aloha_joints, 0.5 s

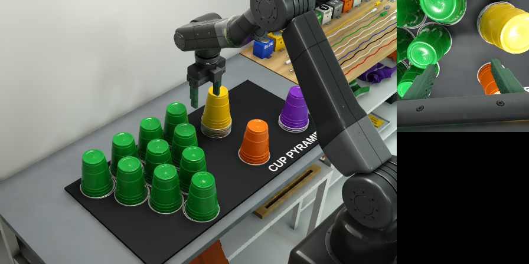R joints 4 55 64 0 62 -5, 668 -112 203, -1 0 -100, 0 -100 0, 80. Torso joints 533. Base. Camera -198 806 1143, 53 -55 -65, -70 -71 2
[0.077, 0.954, 1.113, 0.004, 1.080, -0.082, 0.73, 0.533, 0.000, 0.000, 0.000]

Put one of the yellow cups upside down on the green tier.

[0.202, 1.066, 0.900, 0.000, 1.177, -0.204, 0.73, 0.533, 0.000, 0.000, 0.000]
